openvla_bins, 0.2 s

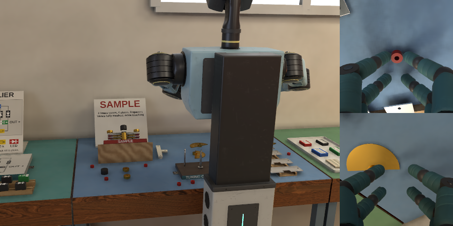R 464 95 2013, 2 94 34, -88 -15 46, 30, tips 19 -23 131, 19 23 131, -19 23 131, -19 -23 131. L 314 214 1702, 6 96 26, 7 -26 96, 15, tips 19 17 131, 19 -15 131, -19 -15 131, -19 15 131. Base. Camera 666, 2 -96 -26

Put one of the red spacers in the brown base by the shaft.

132 126 128 128 128 128 70 128 128 128 128 128 128 128 128 128 128 128 128 128 128 128 128 128 128 21 128 126 128 128 128 128 128 128 128 128 128 128 128 128 128
